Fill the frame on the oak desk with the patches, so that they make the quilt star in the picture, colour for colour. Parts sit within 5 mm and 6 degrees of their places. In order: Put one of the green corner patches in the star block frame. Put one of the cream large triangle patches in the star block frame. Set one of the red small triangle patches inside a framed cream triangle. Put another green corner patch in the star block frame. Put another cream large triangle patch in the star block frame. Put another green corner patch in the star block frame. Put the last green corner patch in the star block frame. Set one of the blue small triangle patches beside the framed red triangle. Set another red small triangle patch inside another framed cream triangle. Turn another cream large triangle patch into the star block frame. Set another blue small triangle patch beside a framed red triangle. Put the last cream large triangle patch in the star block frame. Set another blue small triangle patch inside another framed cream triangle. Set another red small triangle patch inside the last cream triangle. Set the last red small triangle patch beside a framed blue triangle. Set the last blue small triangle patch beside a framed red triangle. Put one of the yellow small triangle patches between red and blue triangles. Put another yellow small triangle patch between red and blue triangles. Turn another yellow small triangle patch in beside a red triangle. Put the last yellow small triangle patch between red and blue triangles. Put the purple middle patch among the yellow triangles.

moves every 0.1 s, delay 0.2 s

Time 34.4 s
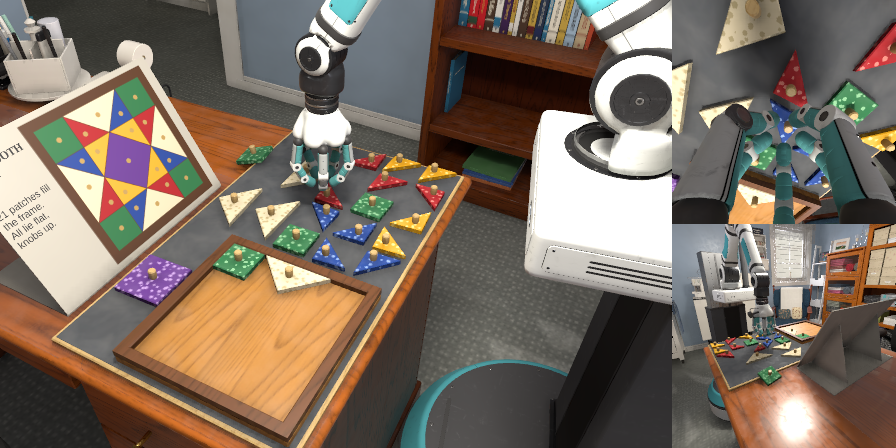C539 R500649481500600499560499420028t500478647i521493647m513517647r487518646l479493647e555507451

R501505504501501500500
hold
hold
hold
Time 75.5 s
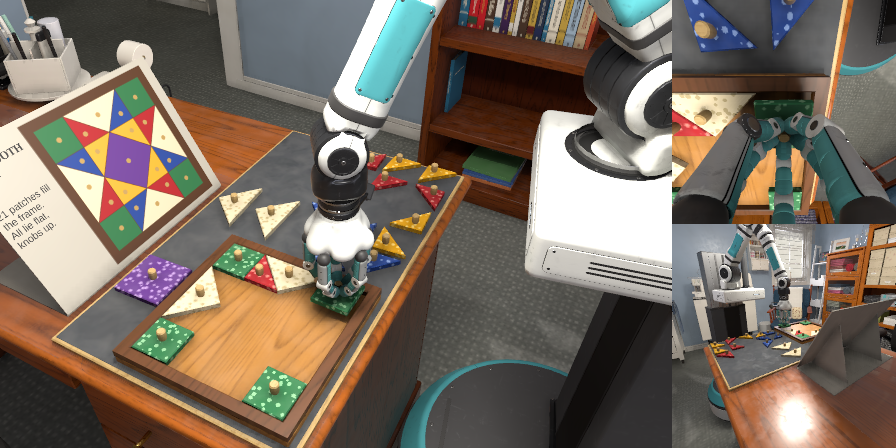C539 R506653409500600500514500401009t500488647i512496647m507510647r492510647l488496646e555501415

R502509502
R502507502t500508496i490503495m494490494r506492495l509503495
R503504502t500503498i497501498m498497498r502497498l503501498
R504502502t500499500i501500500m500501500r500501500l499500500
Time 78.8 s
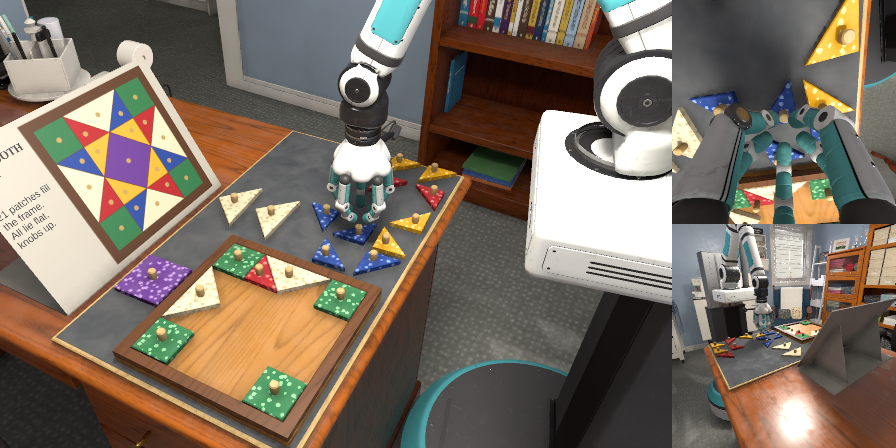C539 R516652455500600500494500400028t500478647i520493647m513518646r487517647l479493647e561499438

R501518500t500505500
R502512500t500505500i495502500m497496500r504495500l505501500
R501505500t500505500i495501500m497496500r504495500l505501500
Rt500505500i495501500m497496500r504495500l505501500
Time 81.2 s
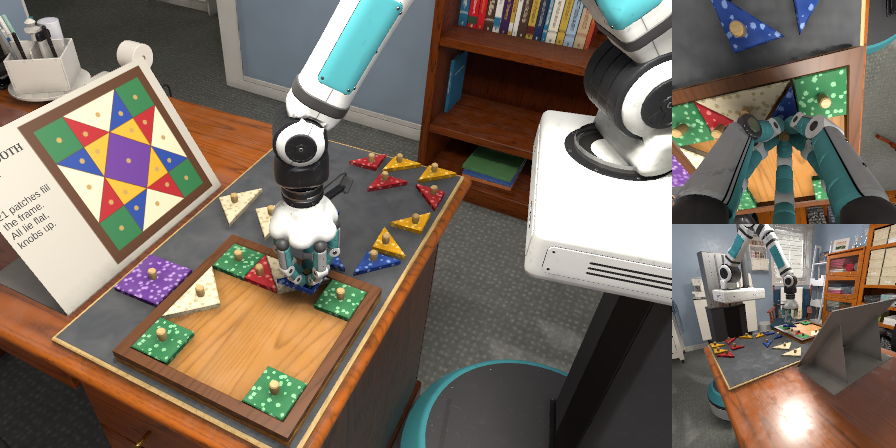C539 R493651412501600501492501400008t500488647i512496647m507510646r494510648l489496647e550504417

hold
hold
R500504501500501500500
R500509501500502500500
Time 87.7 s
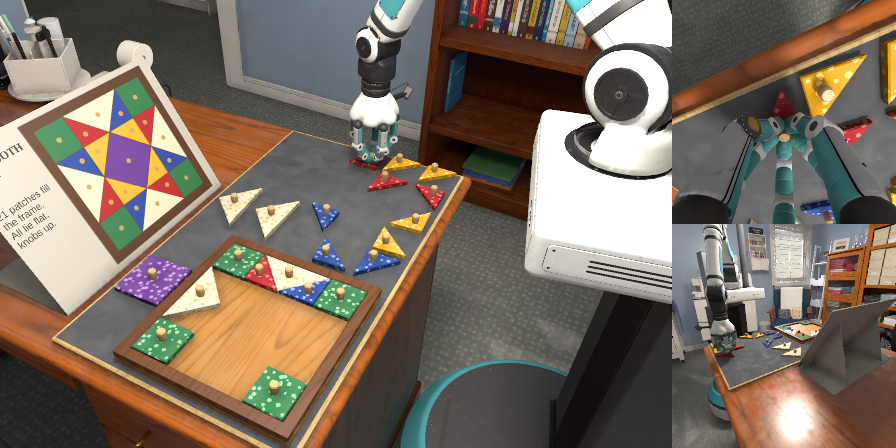C539 R526660518500600500475500403010t500488647i512496647m508511647r492511647l487496647e563514472

R483471471t500510495r508488492
R476482461t500511494i487504492m492490492r508487491l514504492
R473492456t500510494i488504492m493490493r508488492l513504492
R472497455499501500500t500511493i486504491m492489491r509486490l515505491
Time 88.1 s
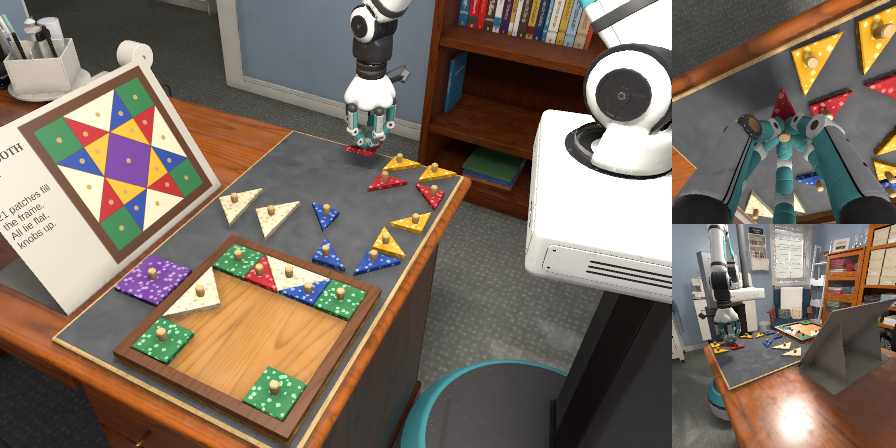C539 R521648511500600501475500403009t500488647i512496646m508510646r493511647l488496647e566506463

R472499455t500512493i484505490m491487491r510485489l516505490
R473499455t500513492i483505489m489486489r511484488l518506488
R473499455
R473499455
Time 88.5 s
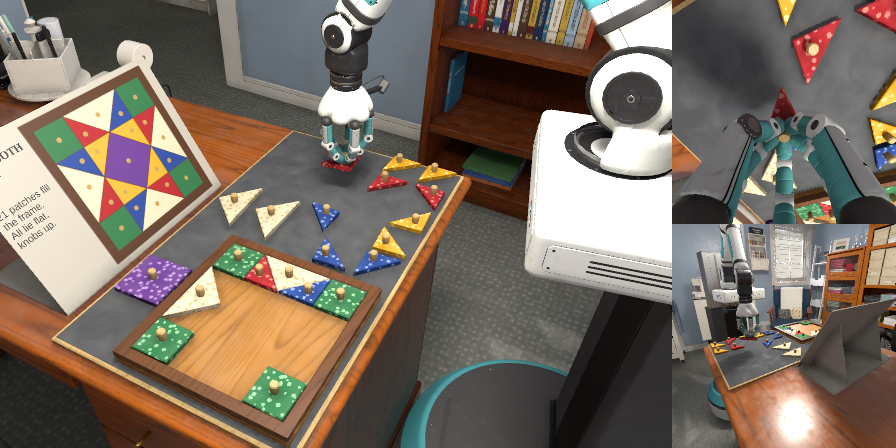C539 R508646491500600500474500403009t500488647i512496646m508510646r493511647l488496647e561504454

R472500455l518505489
R472500455500501500500
R473499455
R473499456t500511494i486504491m491488492r509485490l515505491
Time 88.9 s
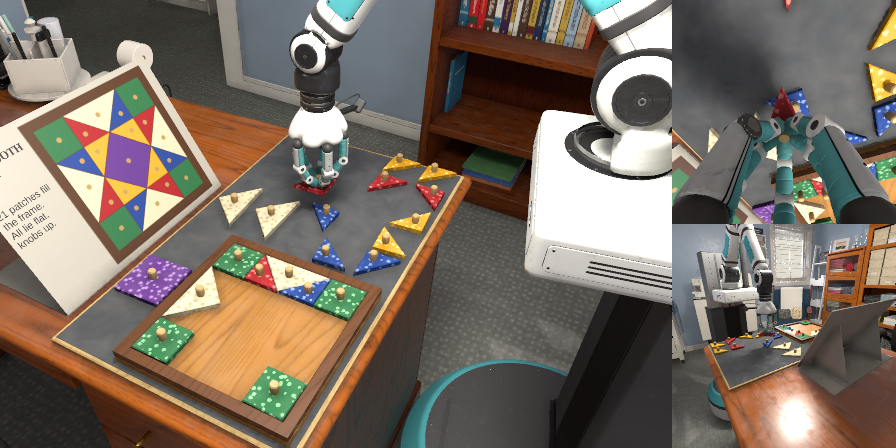C539 R496646471500600500474500403009t500489646i511497646m507510646r493511647l488497646e555504444

R472499456499500501500t500510494i487504492m492490493r508487491l514504492
R472499456t500511494i486504491m491489492r509485490l515505491
R473499456t500510495i488503493m493491493r507488492l513504492
R473499455
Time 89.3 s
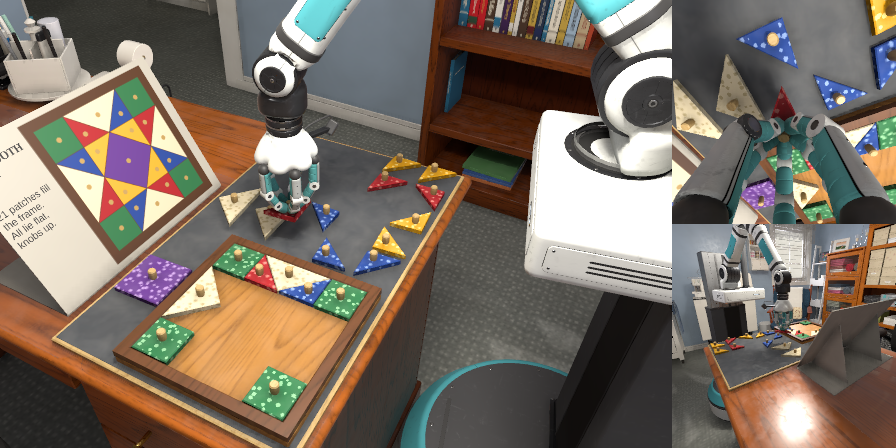C539 R483646451501600501473501404009t500488647i512496646m508510646r493511647l488496647e548507435

R473499455499501500500t500510494i487504492m492490493r508487491l514504492
R473499456i488504493m493491494r507487492l513504492
R473499456i487504492m492490493r508487491l514504491
R473499456
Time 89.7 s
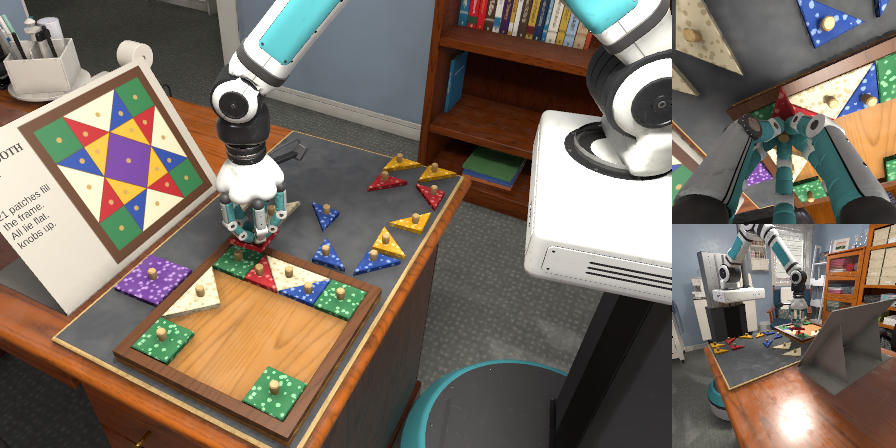C539 R470646430501600501473501404009t500488647i512496646m508510646r493511647l488496647e542512426

R473500456t500511494i486504492m491489492r508486491l515504491
R474502458
R479508466
R485514476i486504491r509485490
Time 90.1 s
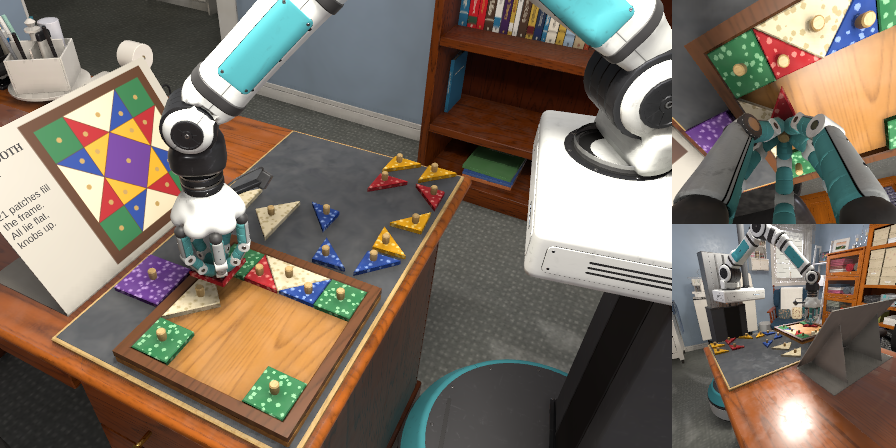C539 R457646410501600500472501404009t500488647i512497646m507510646r493511647l488496646e536519416

R492515488500501501500t500513492i484505489m490487490r510484488l517505489
R498511496
R501505500499500501500i483505489r510483488l518506488
Rt500510495i489503493m493491494r507487492l513504492
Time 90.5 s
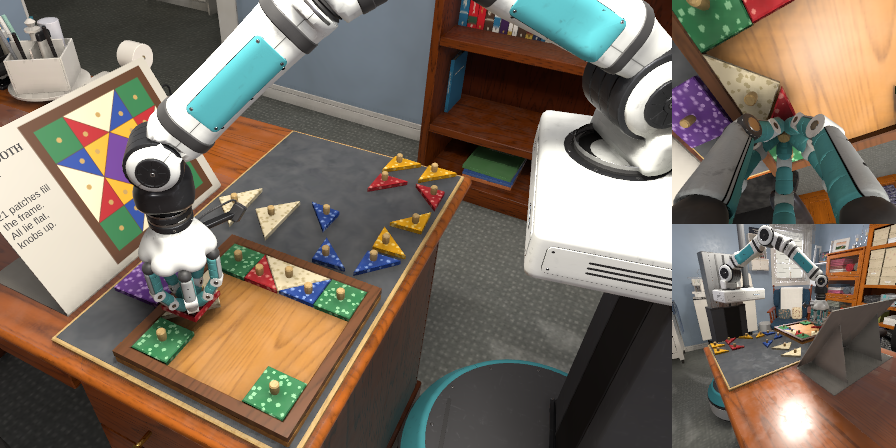C539 R450652399501600501472501404009t500488647i511497646m507510646r493510647l488496647e530528411

hold
hold
Ri488503493
hold
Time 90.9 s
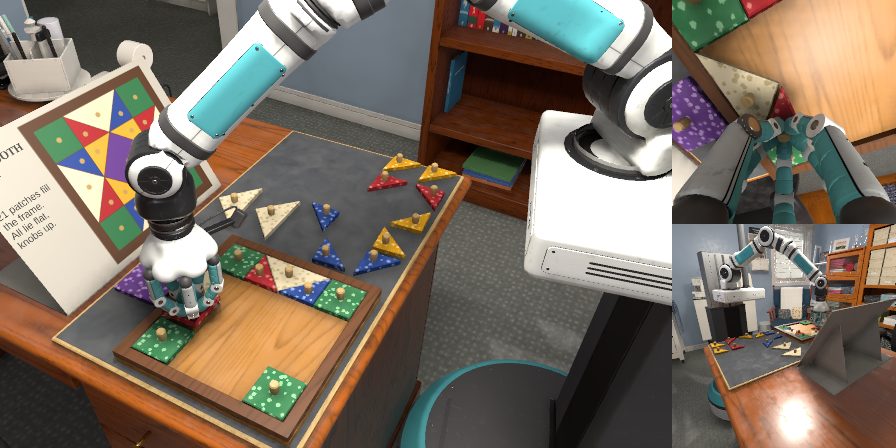C539 R450654399500600500472500404009t500488647i512496646m507510646r493511647l488496647e530528411

R501498502
hold
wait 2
R502504501
R502508500
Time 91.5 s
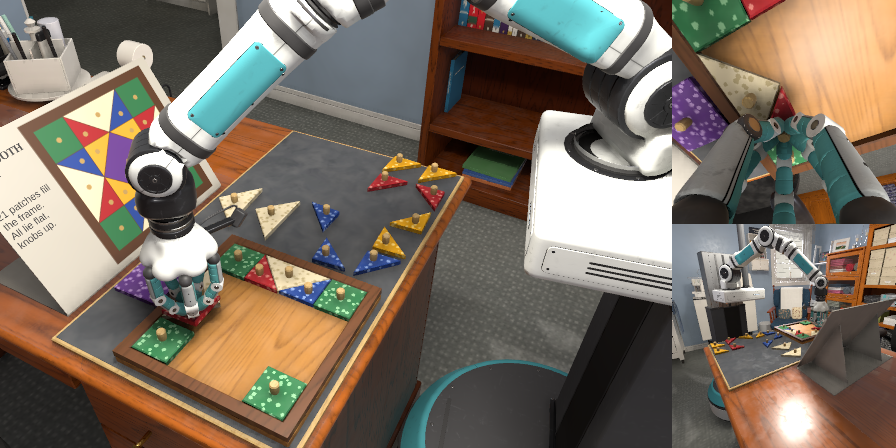C539 R450653399500600500472500404009t500488647i512496646m507510646r493511647l488496647e530528411

R501509500
R500507500t500508496i491502495m494493495r505490494l510503494
R498504501t500503498i497501498m498498498r502496498l504501498
R497501501t500499500i501500500m500501500r500501500l499500500
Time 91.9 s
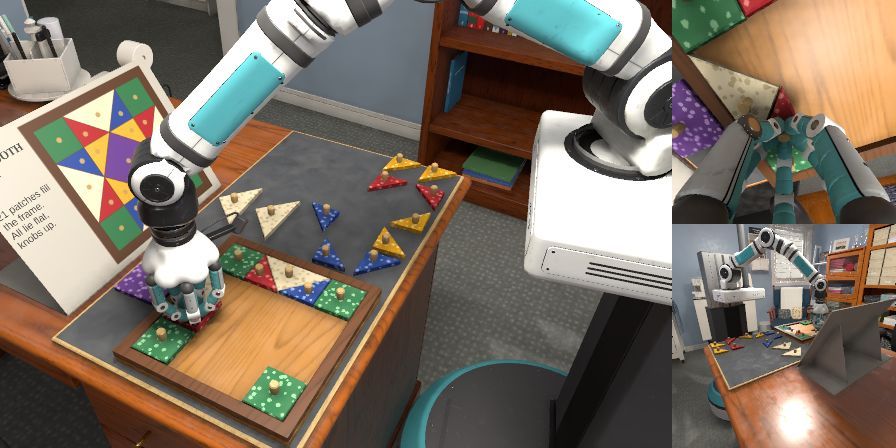C539 R450657399500600500472500404009t500488647i512496646m507510646r493511647l488496647e529530411

R499501500
Rt500499500m500501500r499501500l499500500
Ri501500500m501501500
Rt500497500i503499500m502502500r498502500l497499500
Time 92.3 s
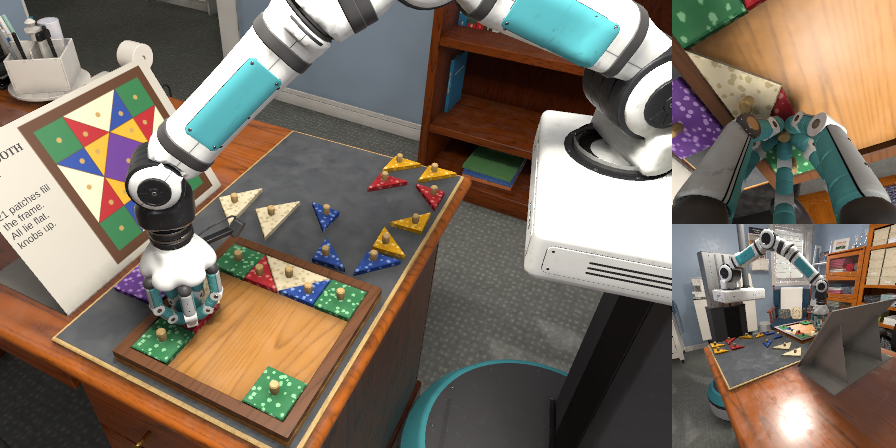C539 R449658399500600500472500404012t500486647i513496646m508512646r492512647l486496647e528532411

Rt500494499i505498499m503504499r497503499l495498499
R501499501t500495499i504498500m502503500l496498499
Rt500498500l498499500
R501498501t500499500i502499501m501501501r499502500l498499500
R501492501t500497500i503499500m502503500r498503500l497499500
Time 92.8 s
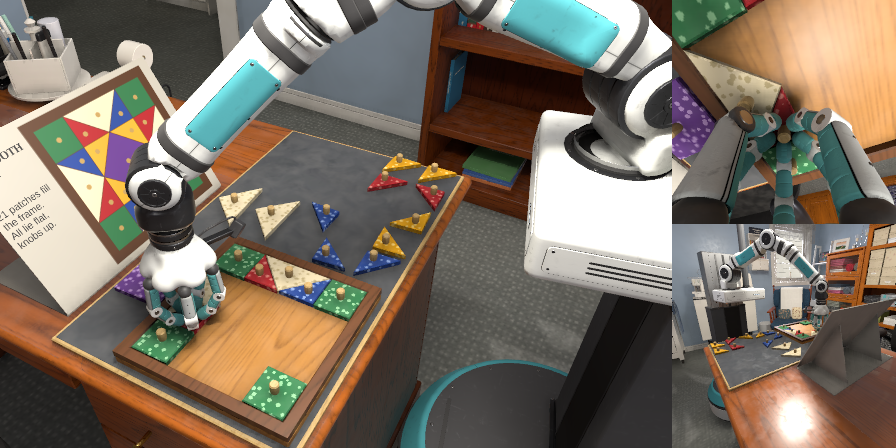C539 R449658399500600500472500404021t500481646i517495646m511515646r489515646l483494646e528532411

R501485502i503499500m502502500l497499500
R502479512m502502500
R503477524500499500500
R504485538
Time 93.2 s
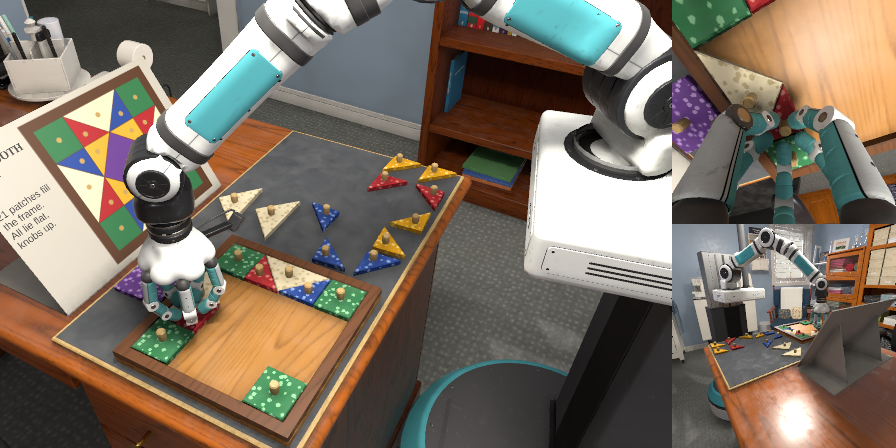C539 R449654400500600500472500404026t500479646i520494646m512517646r488517646l480493646e529530411

R504494547500499500500
R504499550
R504498550500498500500
R505499551
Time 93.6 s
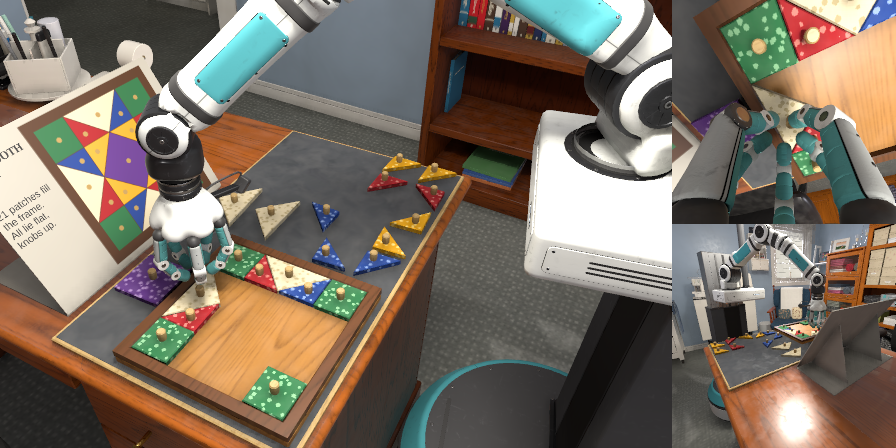C539 R450649417500600500473500404028t500478646i521493646m513518646r487518646l479493646e531525419

R505499551501499500500
R504499551501499500500
R504499550500499500500
R505499550500499500500
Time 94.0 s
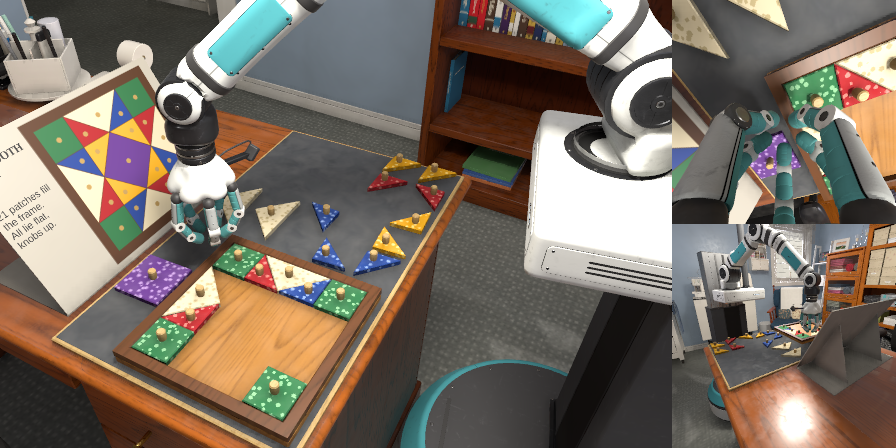C539 R452649440500600500475500403028t500478646i521493646m513518646r487518646l479493646e532524429

R504499551501498500500
R504499550
R505499548500499500500
R504500541
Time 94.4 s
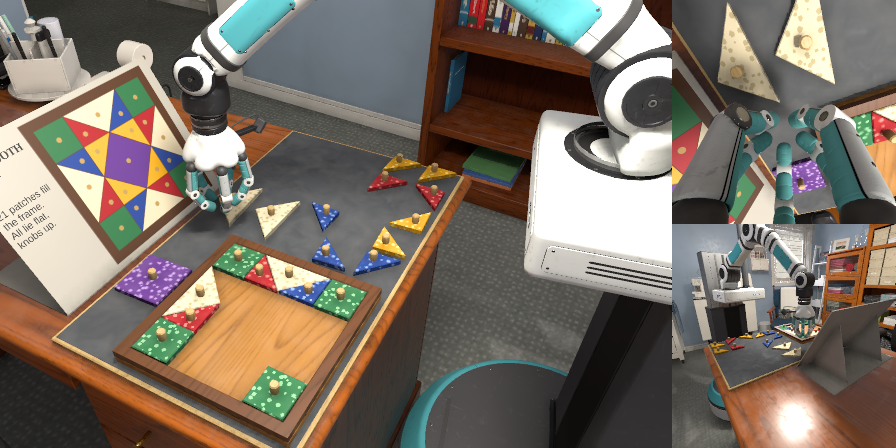C539 R453649462500600500478500403028t500478646i521493646m513518646r487518646l479493646e533526440

R503501533
R503504520501499500500
R502505509
R501503503
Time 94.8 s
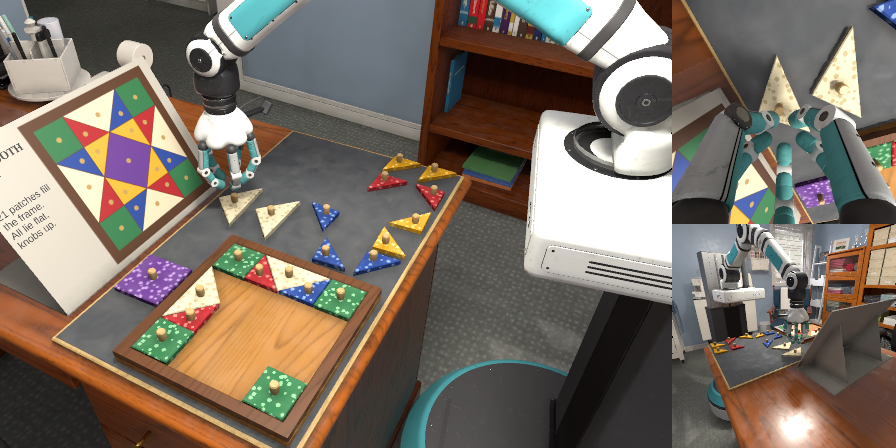C539 R454650479501600500479500402028t500478646i521493646m513518646r487518646l479493646e533530449

hold
hold
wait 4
R501500500
hold
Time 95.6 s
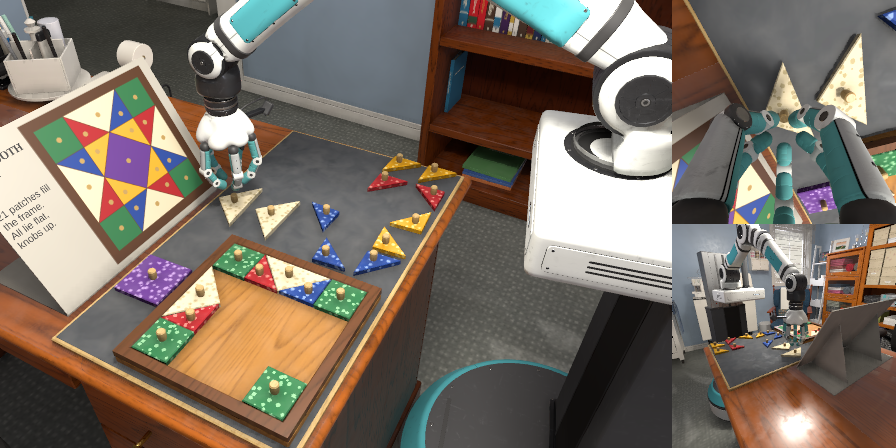C539 R454651480501600500479500402028t500478646i521493646m513518646r487518646l479493646e533531450

R501499500
hold
R501504500
R501513500
R501519500t500503500i497501500m498498500r502498500l503501500
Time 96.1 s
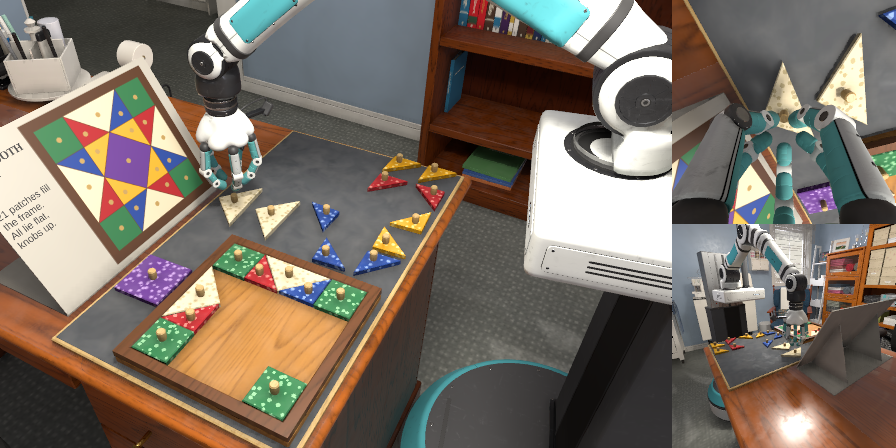C539 R454652480500600500479500402028t500478646i521493646m513518646r487518646l479493646e533531450

R501520500t500505500i496501500m497497500r502496500l504501500
R501515500m497497500r502496500
R501507501t500505500i496501500m497496500r503496500l505502500
R501502501t500505500i496502500m497496500r503496500l504502500
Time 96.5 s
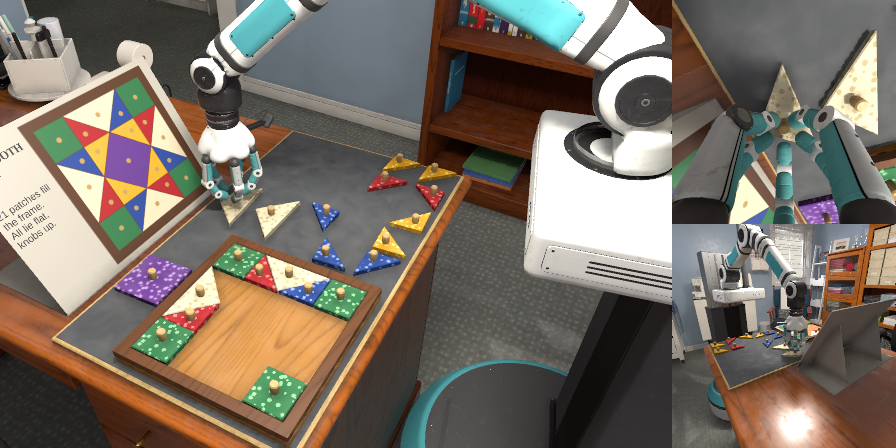C539 R454659480501600500479500402024t500480647i519494646m512516646r488516646l481494647e531535450

Rt500505500i496502500m497496500r503496500l505502500
R501499500t500505500i495502500m497496500r503496500l505502500
Ri495501500m497496500r503496500l505501500
Rt500500499i495501500m500499500r500500499l501500500
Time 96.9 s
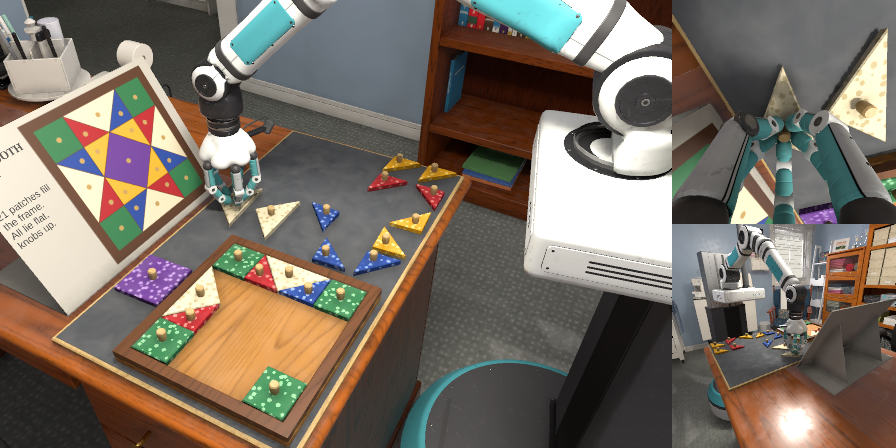C539 R454662480501600500479500402013t500486647i515495647m509512647r491512647l486496647e530537451

R501496500t500504498i495501497m497495497r504495497l506502497
R501490500t500510494i489504492m493490492r508490492l512504492
R502479496t500514492i483506488m489484488r512484488l519506488
R502467489500501500500t500514492i483506488m489485488r511484488l519506487
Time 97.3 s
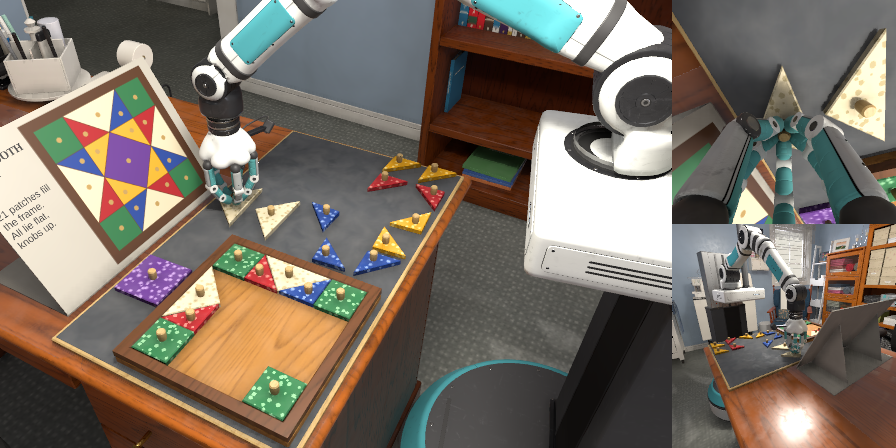C539 R454661480501600500479500402012t500487647i512496648m508511647r492511647l487496648e530536451

R502466479500506500500l518505488
R503477470500513500500
R504488464499517500500
R504494462499518500500
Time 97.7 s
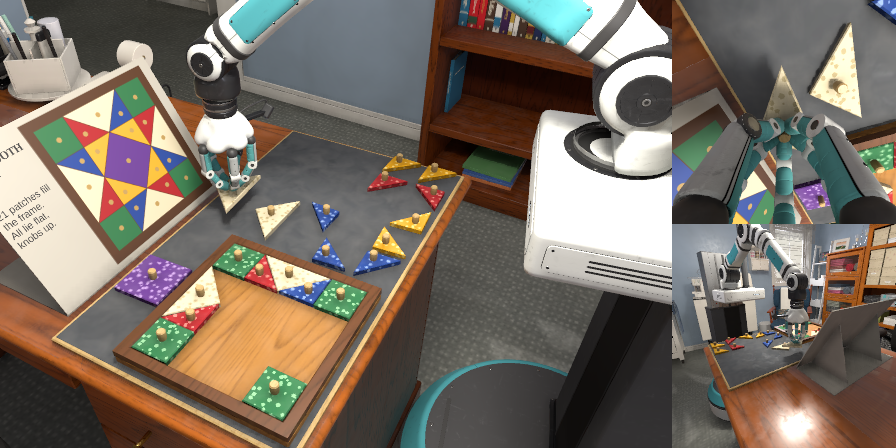C539 R455649475500600501475501403009t500488646i512497646m507510646r493510646l488497646e534528447

R504496462500518500500
R504498462500518500500
R503499462500518500500
R504499461499518500500
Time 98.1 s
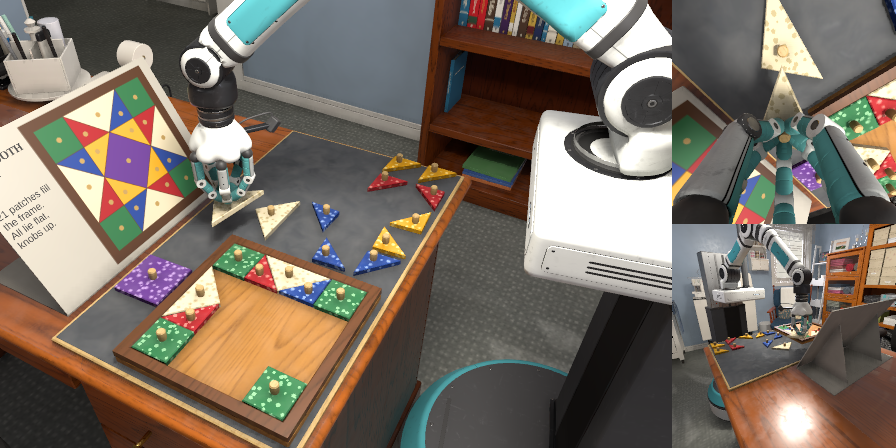C539 R456646458500600500450500413009t500488646i511497646m507510646r493510646l488497646e535522439

R504499461499518500500
R504499462500518500500
R504499462500518500500
R504498462499518500500
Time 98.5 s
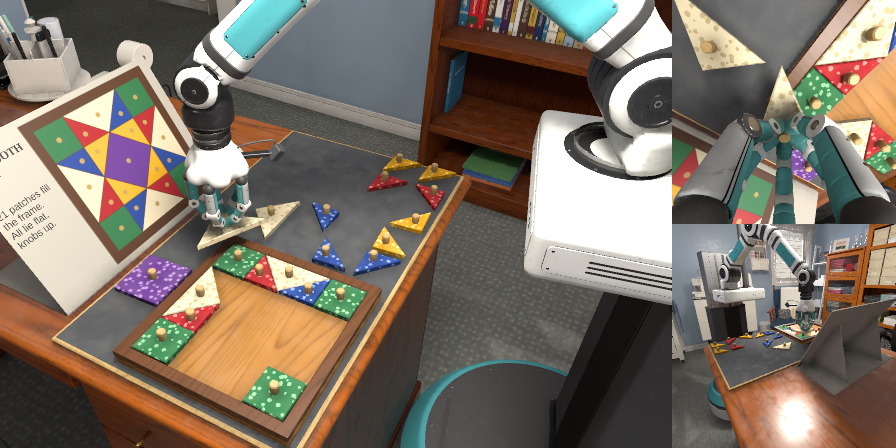C539 R457646441500600500428500430009t500489646i511497646m507510646r493510646l488496646e536519431

R504499462499518500500
R504499462500518500500
R504499462500518500500
R504499462499518500500
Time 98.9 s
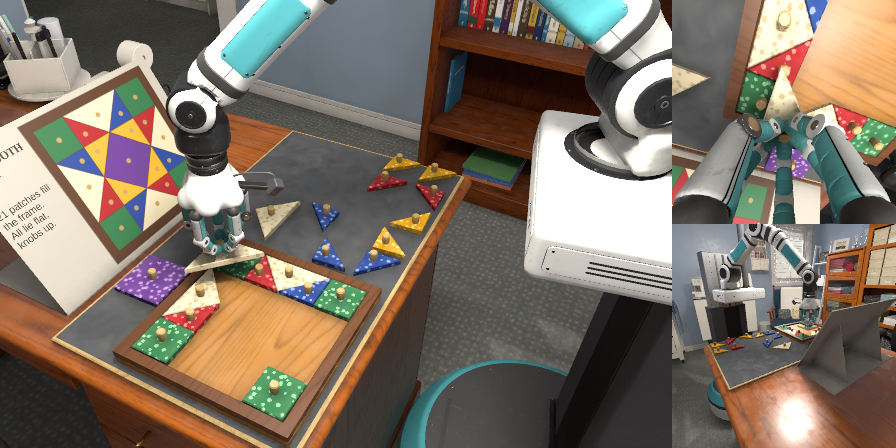C539 R458646423500600500412500453009t500489646i511497646m507510646r493510646l488496646e537518423

R504499462499518500500
R504499462500518500500
R504498461500518500500
R503498461500518501500
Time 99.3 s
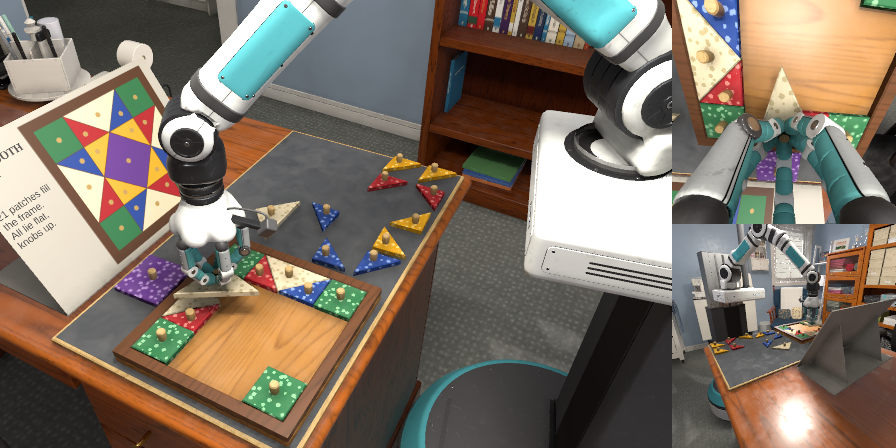C539 R459646406500600500402501479009t500489646i511497646m507510646r493510646l488496646e537518414

R504500462499518501500
R504501463499518500500
R503505467500516500500
R503512474500513500500
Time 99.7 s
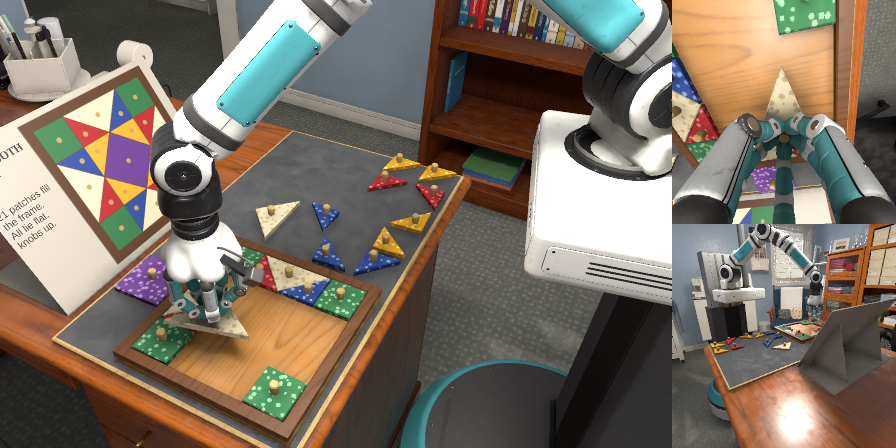C539 R461646388500600500400500507009t500489646i511497646m507510646r493510646l488496646e538519406

R503515484499508500500
R501512494
R501508500
hold
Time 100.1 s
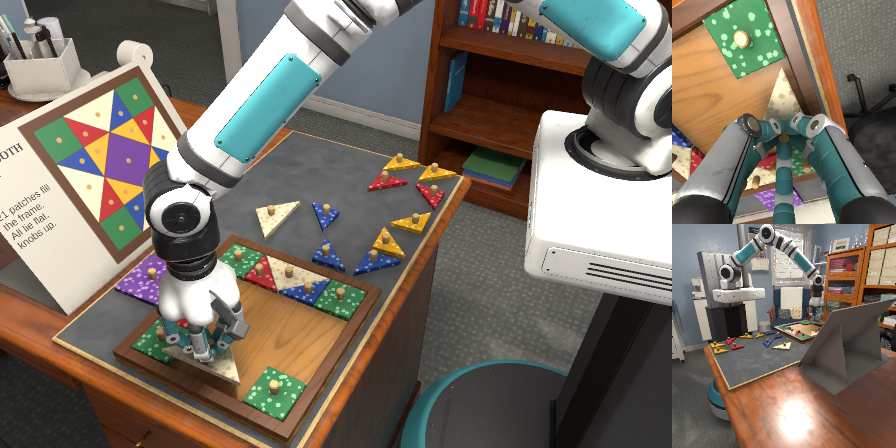C539 R461651377501600500404500527009t500489646i511497646m507510646r493510646l488496646e536523400

Rt500512493m489486489r509484489l518506488
hold
hold
R502503500500501500500
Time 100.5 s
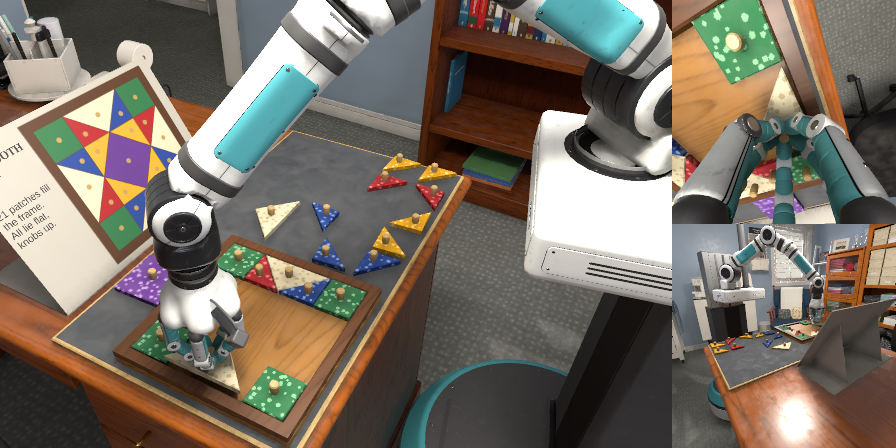C539 R461653376500600500404500527009t500489646i511497646m507510646r493510646l488496646e535524400

R502508499
R501509499
R501506500t500509495i488504493m492489492r507488492l514505492
R501503500t500503499i496501498m497496498r503496498l505502498
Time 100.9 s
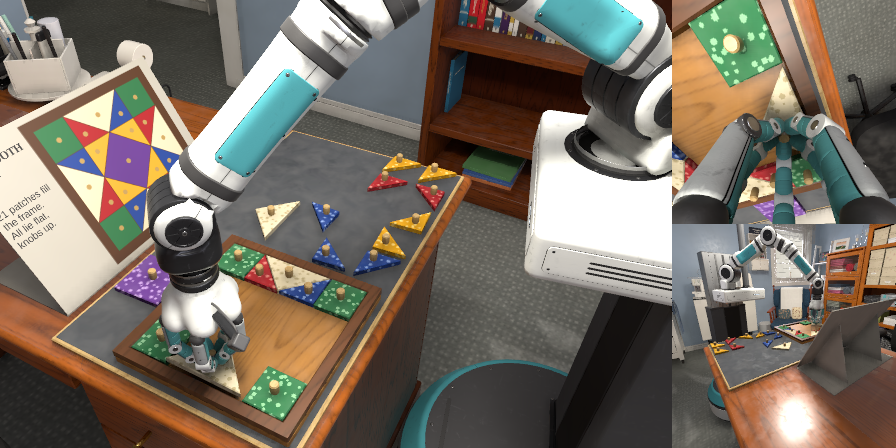C539 R462656376501600500404501528009t500488646i511497646m507510646r492510646l488496646e534526399

R501502500t500499500i501500500m500501500r500501500l499500500
R501501500
Rt500499499m500501499r499500499
Ri501500499m500501499r499500499l499500499
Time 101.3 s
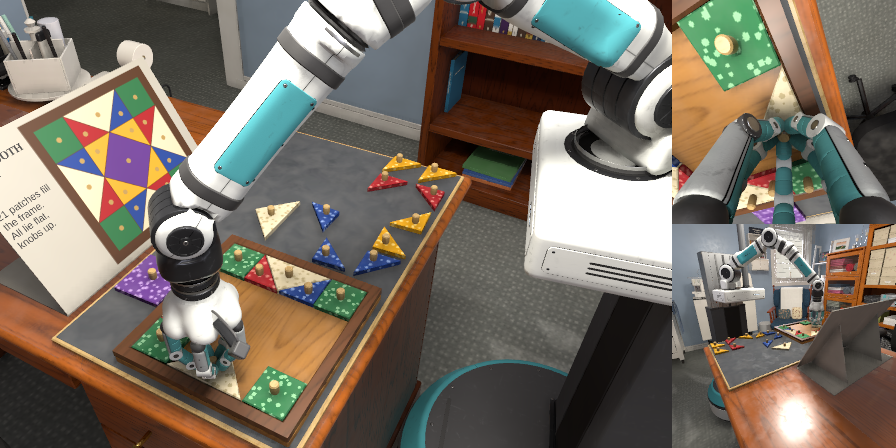C539 R461658376501600500404501528011t500487647i512496647m508511647r492511647l487496647e534527399

Rt500497499i503499499m502502499r498502499l497499499
Rt500496500i504498500m503503500r497503500l496498500
Ri503499500r498503500
R501498500i502499501
R501492500t500495500i504499500m502503500r498504500l496499500
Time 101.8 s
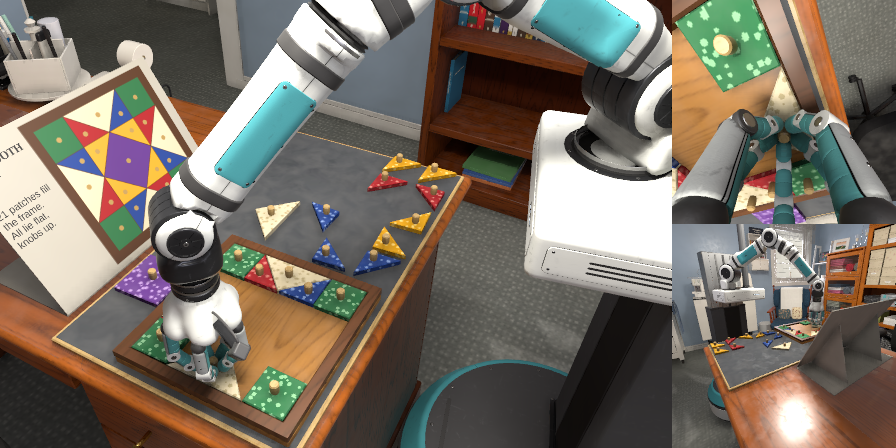C539 R461658376501600500404501528016t500484646i515496646m509513646r490513646l485495646e533527399

R502484503500501501500m502503500
R507479515500503500500i504499500l497499500
R513478529500506500500
R517486541500507500500
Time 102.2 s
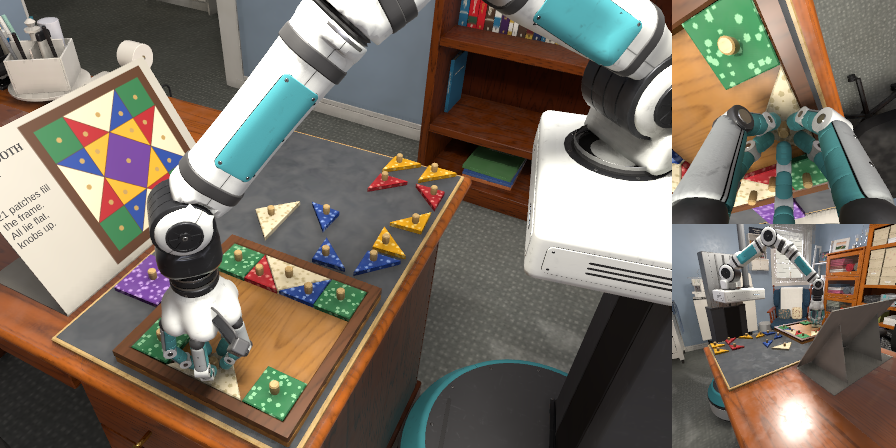C539 R461655376500600500404500528025t500479646i519494646m512516646r488517646l481494647e535525399

R521495548500508500500
R522499551500508500500
R522498551500508500500
R522498550500508500500
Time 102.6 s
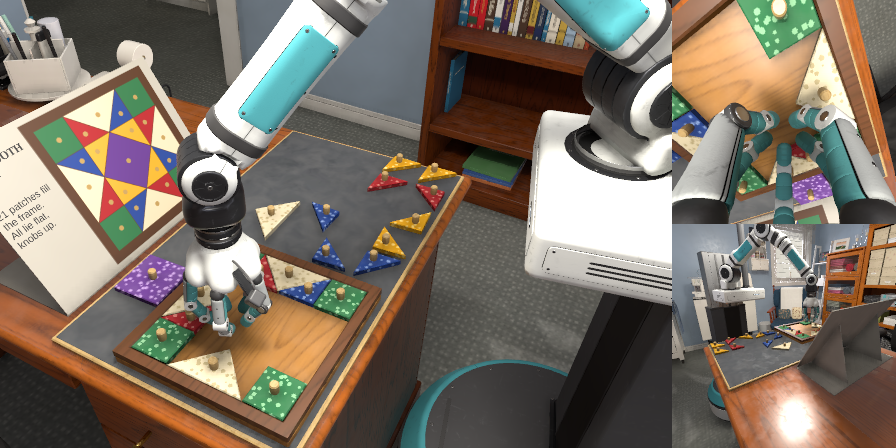C539 R468649393500600500408500538028t500478646i521494646m513518646r487518646l479493647e540515408

R522499550501508500500
R522500551501508499500
R521499551500508499500
R521499551500508500500
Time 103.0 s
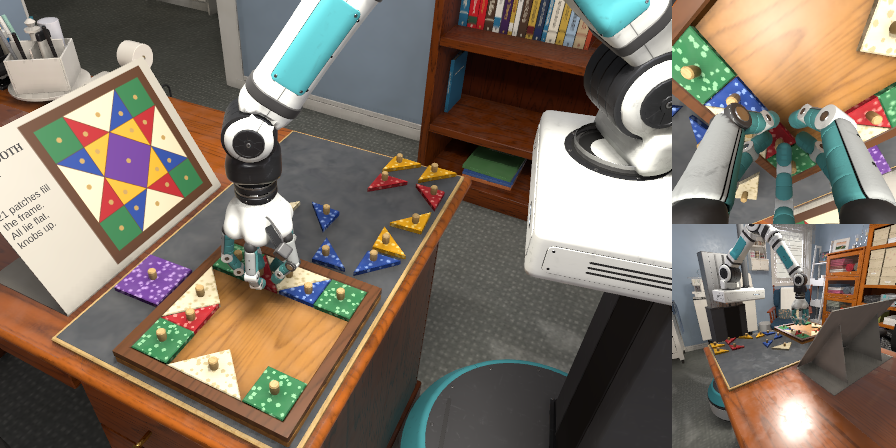C539 R478649415500600500413500549028t500478646i521494646m513518646r487518646l479493647e545509419

R522499550501508500500
R522499550501508500500
R522499550501508500500
R522499551501508500500
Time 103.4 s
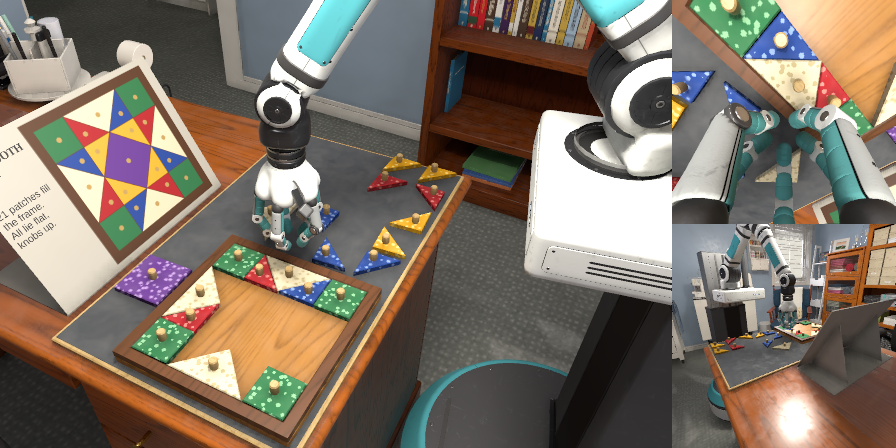C539 R488649440500600499421500561028t500478646i521494646m513518646r487518646l479493647e550505432

R521499549501508500500
R519500543500507500500
R516501535500506500500
R510504522501504499500
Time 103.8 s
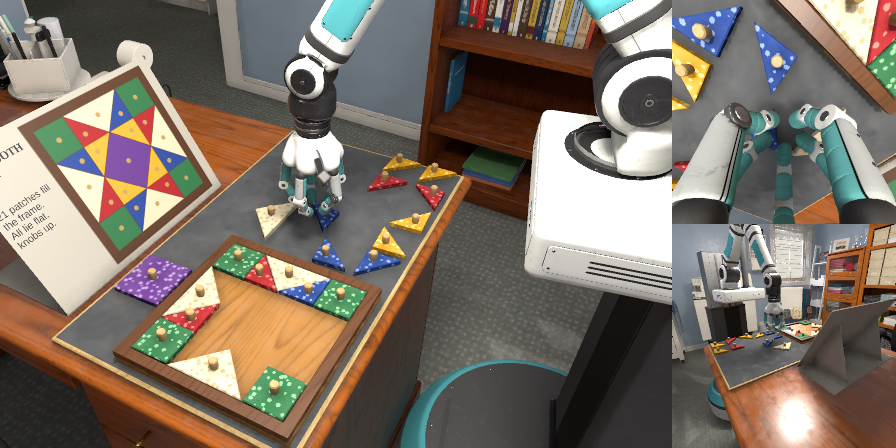C539 R497649459500600500428500569028t500478646i521494646m513518646r487518646l479493647e553504440

R505506510501502499500
R502504504
hold
hold
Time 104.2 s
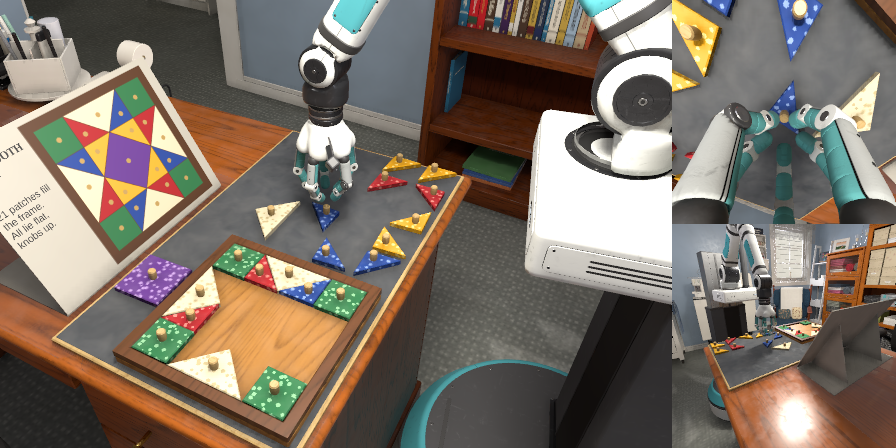C539 R501651470500600500432500574028t500478646i521494646m513518646r487518646l479493647e554505445

hold
R501509499
R500518499t500501500i499500500m500499500r500499500l502501500
R500521500t500504500i496501500m498496500r502497500l505502500
R501518500
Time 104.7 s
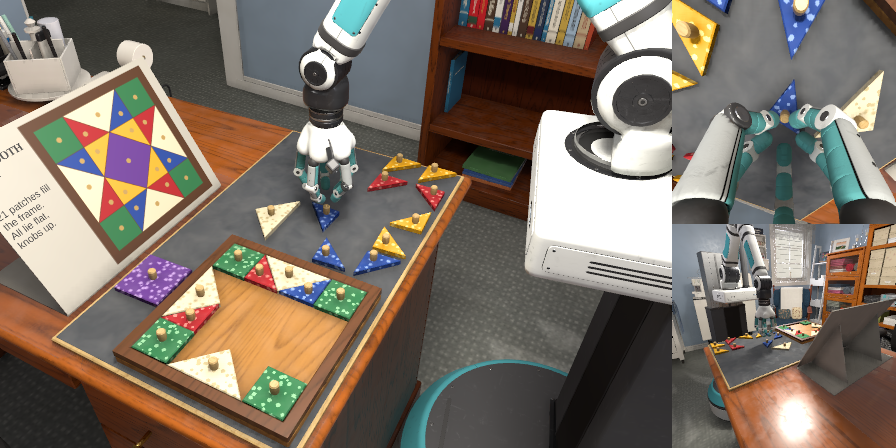C539 R501653470501600500432500574028t500478646i521494646m513518646r487518646l479493647e553506446

R501511501t500504500i496501500m497496500r503497500l505502499
R501504501t500504500i496501500m497496500r503496500l506502499
R501501500t500504500i496501500m497496500l505501500
Rt500504500i496501500m497496500r503496500l504501500
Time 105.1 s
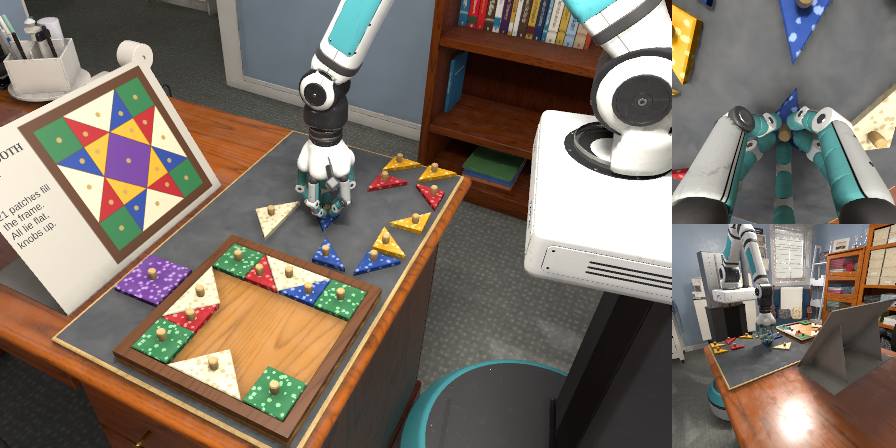C539 R501661470501600500432500574021t500482646i518494646m511514646r489515646l484495647e548511448

Rt500504500i496501500m497496500r503496500l505501500
Rt500504500i496501500m500500499r503496500l500500499
R501498500i495502500m500500499r500499500l500500499
R501493500t500503498i495502497m495494496r503495497l506502496
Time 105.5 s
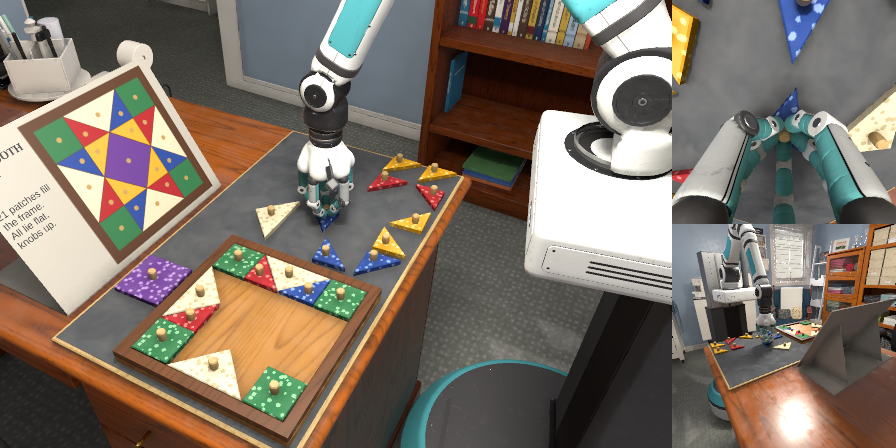C539 R501661470500600500432500574013t500486646i514495647m509511647r492512647l488496647e548511448

R500486499t500507495i489504493m491488493r507490492l514505493
R497474495t500510493i485505489m489485490r511485489l518506490
R492466489t500508495i488504492m491489492r509489491l514505492
R482470477r508489492
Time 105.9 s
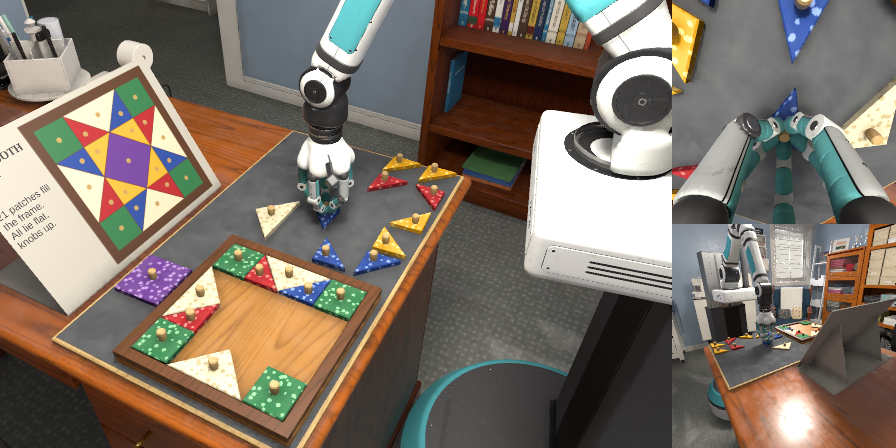C539 R501657470500600500432500574010t500488646i512496647m508510647r492511647l488496647e552507446

R474481466500499500500t500509495i487504491m490488491r509488491l515505491
R470491461i486505491r509487491l516506490
R469496460499499500500t500510494i485505490m489487490r510487490
R470498461499498500500t500511494m488486490r510486489l517506489
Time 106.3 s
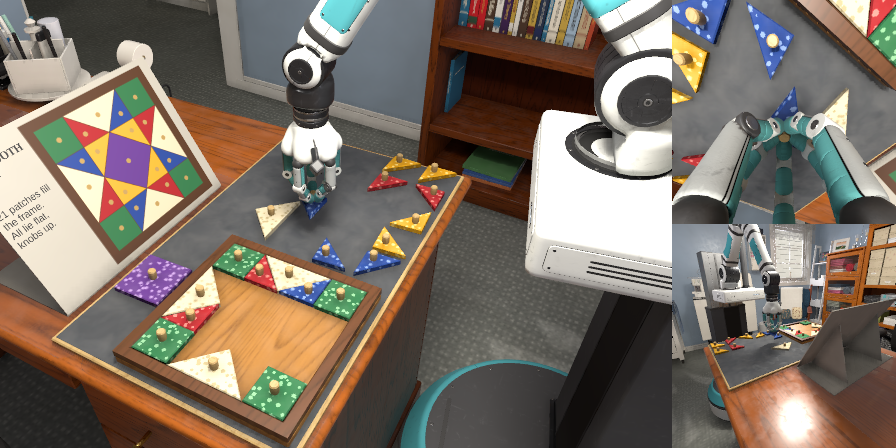C539 R493647460500600500432500573009t500488646i512496646m508510646r492510646l489496647e553504439

R470499461t500511493i484506489m488486489r511485488l518507488
R470499460500498501500
R470500460r511485489
R470501461499499501500
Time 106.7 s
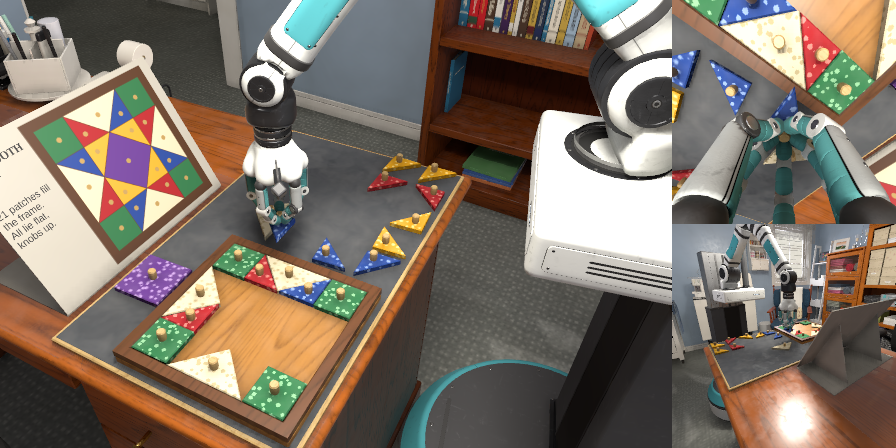C539 R479646442501600500431500572009t500488646i512496646m508510646r492510646l489496646e547508431

R471502463499499500500
R477509470
R485515480500499501500
R493515490
